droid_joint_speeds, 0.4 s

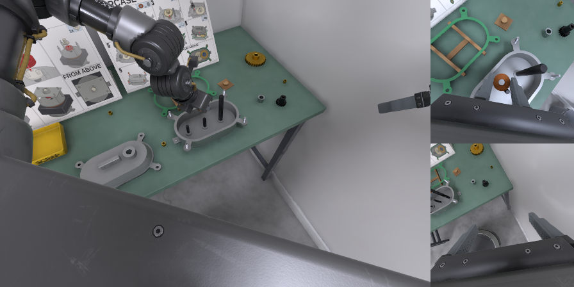R joints -26 135 26 131 -33 2 -44, 489 -295 283, 44 24 -86, 48 -88 0, 110. L joints 103 30 -122 124 -54 -33 -19, 521 178 94, 48 -14 -87, -27 -96 0, 34. Torso joints 763. Base. Head 16 60. Camera 114 18 592, 48 14 -87, 27 -96 0

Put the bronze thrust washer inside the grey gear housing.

[0.01, 0.00, 0.00, 0.01, 0.00, 0.00, 0.01, 0.00, -0.04, -0.13, -0.05, 0.12, -0.07, -0.15, 0.24, 1.00, 0.000, 0.000, 0.000, 0.000, 0.00, 0.00]
